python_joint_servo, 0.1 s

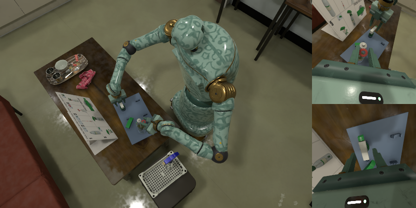R joints 83 29 -81 78 97 -98 -11, 609 -171 606, 0 -1 -100, -100 0 0, 50. L joints 54 51 -53 124 -137 49 -13, 533 85 729, 42 -71 -57, -86 -51 0, 26. Torso joints 123. Base. Camera 632 549 1866, -17 -42 -89, -89 45 -4
right.servo_j([1.457, 0.503, -1.407, 1.370, 1.692, -1.706, -0.190])
right.gripper.move(0.050)
left.servo_j([0.936, 0.883, -0.931, 2.160, -2.383, 0.859, -0.231])
left.gripper.move(0.026)
torso.move(0.123)
base.move(0.000, 0.000, 0.000)

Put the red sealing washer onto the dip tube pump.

left.servo_j([0.937, 0.882, -0.929, 2.158, -2.380, 0.859, -0.233])
left.gripper.move(0.024)
